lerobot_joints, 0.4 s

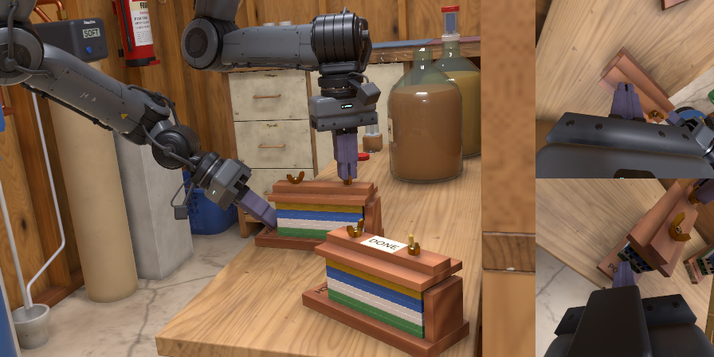R joints -37 -2 -61 75 53 4 -42, 101 66 757, 74 13 -66, 58 -61 53, 0. L joints -19 -6 -16 111 -71 -101 -155, 244 58 848, 0 0 -100, -86 -51 0, 3. Torso joints 619. Base. Camera 495 -854 1111, -38 89 -27, 93 36 -10
{"right_j1.pos": -37.4, "right_j2.pos": -2.2, "right_j3.pos": -60.8, "right_j4.pos": 75.2, "right_j5.pos": 53.5, "right_j6.pos": 4.2, "right_j7.pos": -41.7, "right_grip.pos": 0, "left_j1.pos": -18.8, "left_j2.pos": -5.9, "left_j3.pos": -15.9, "left_j4.pos": 110.6, "left_j5.pos": -71.4, "left_j6.pos": -101.1, "left_j7.pos": -154.8, "left_grip.pos": 3, "t1.pos": 618.7, "forward.pos": 0.0, "left.pos": 0.0, "turn_left.pos": 0.0}

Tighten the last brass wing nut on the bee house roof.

{"right_j1.pos": -37.1, "right_j2.pos": -2.2, "right_j3.pos": -60.6, "right_j4.pos": 74.8, "right_j5.pos": 53.0, "right_j6.pos": 3.7, "right_j7.pos": -41.5, "right_grip.pos": 0, "left_j1.pos": -18.9, "left_j2.pos": -6.1, "left_j3.pos": -15.8, "left_j4.pos": 110.6, "left_j5.pos": -71.5, "left_j6.pos": -101.3, "left_j7.pos": -155.7, "left_grip.pos": 45, "t1.pos": 618.3, "forward.pos": 0.1, "left.pos": 0.0, "turn_left.pos": 0.0}
